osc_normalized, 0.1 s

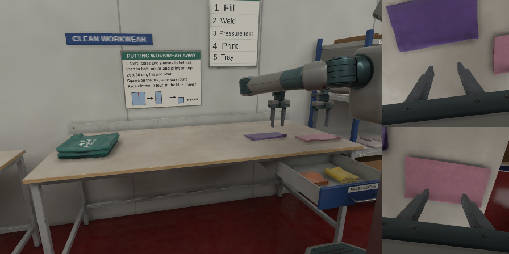R 591 -161 897, 0 0 -100, 1 -100 0, 80. L 620 142 914, -1 0 -100, 0 -100 0, 59. Base. Camera -725 997 1285, 95 -19 -24, -20 -98 -2

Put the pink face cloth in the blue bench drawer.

[0.000, 0.000, 0.000, 0.000, 0.000, 0.000, -0.26, 0.111, 0.019, -0.023, 0.000, 0.000, 0.000, 0.04, 0.000, 0.000, 0.000]
